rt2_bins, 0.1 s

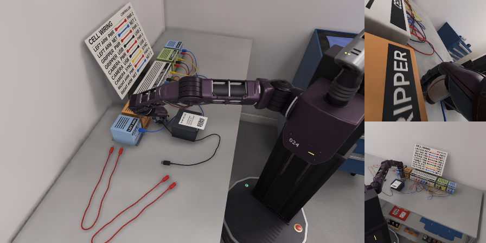R 307 -560 15, -2 2 -100, -98 18 2, 15, tips 13 23 105, 20 50 106, 5 52 105, -8 34 56, -18 33 50. Base. Camera 743 69 831, -46 -50 -73, -74 68 0

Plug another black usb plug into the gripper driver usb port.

0 128 128 128 128 128 128 253 129 132 126 128 126 127 128 126 127 128 128 128 128 128 127 128 128 128
